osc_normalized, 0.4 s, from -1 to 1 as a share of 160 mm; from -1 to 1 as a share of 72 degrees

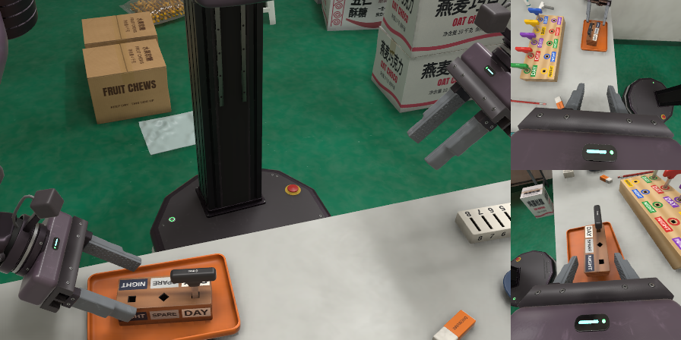R 617 -352 52, 21 76 -61, 96 -27 0, 69. L 657 27 208, -10 -66 -74, -99 15 0, 43. Camera 1106 -354 633, -72 26 -64, 34 94 0

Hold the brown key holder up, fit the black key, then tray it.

[-0.089, -0.030, 0.452, 0.000, 0.000, 0.000, -0.25, -0.002, -0.001, 0.001, 0.000, 0.000, 0.000, 0.23]
